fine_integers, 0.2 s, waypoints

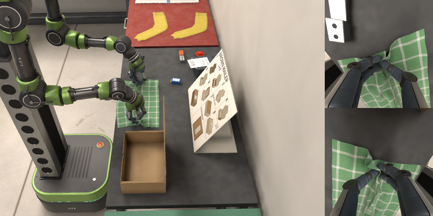R 450 -152 17, 1 0 -100, -92 -38 -1, 0, tips 0 -9 146, 12 4 147, -12 5 147. L 446 127 18, 1 -1 -100, 90 -43 1, 0, tips 0 13 146, 12 -3 147, -12 -2 147. Base. Camera 583 -1199 1151, -1 70 -71, 100 0 -1
45035,-15225,1747,-26083,17457,-108,0,0,-942,14593,1151,430,14663,-1152,538,14654,44552,12675,1770,26493,16701,92,0,0,1300,14583,1151,-348,14674,-1152,-206,14709,0,0,0

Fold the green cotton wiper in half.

44958,-15316,1346,-26119,17489,-42,0,0,1658,13093,1151,-1470,13663,-1152,-1462,13654,44524,12741,1428,26540,16738,57,0,0,-700,13583,1152,952,13974,-1151,1294,13909,6,-16,0
